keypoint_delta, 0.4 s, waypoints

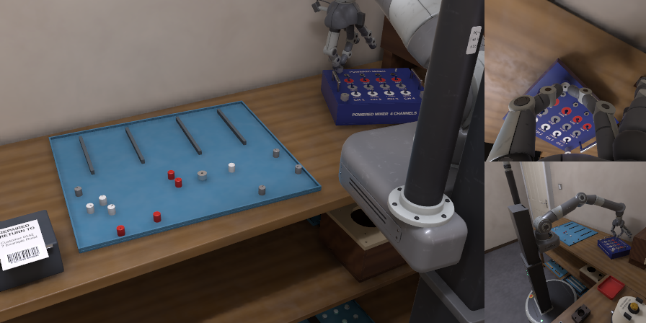R 286 639 1523, 3 100 3, 69 -4 73, 8, tips 0 -16 176, 30 125 157, 0 15 178, -30 124 157. Base. Camera 1549, 0 55 84, 100 0 0

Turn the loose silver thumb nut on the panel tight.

R504510498511499500477499506t500500499i500500500m500500500r500500500 B500500500
